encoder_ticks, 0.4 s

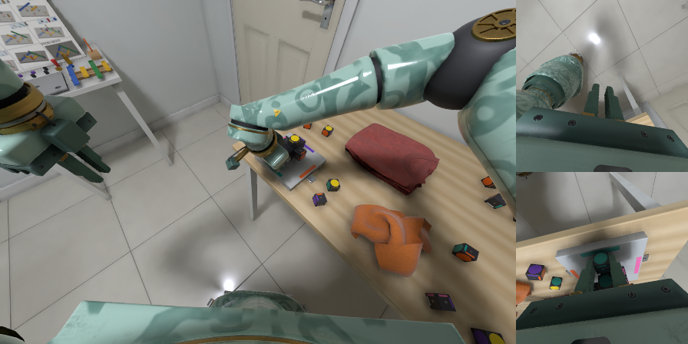R joints 117 3 -115 97 -128 100 -70, 517 -34 44, 28 -31 -91, 74 68 -1, 26. L joints 90 75 -52 136 158 -140 21, 373 311 182, -1 0 -100, 100 -8 -1, 12. Torso joints 188. Base. Head 3 56. Camera 208 4 447, 56 3 -83, 5 -100 0
3382,2080,735,3150,593,3188,1255,26,3071,2900,1454,3595,3844,458,2290,12,188,0,0,2048,2080,2683

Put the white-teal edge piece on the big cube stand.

3381,2082,734,3151,593,3187,1255,41,3071,2900,1454,3595,3844,458,2290,12,188,0,0,2048,2080,2683
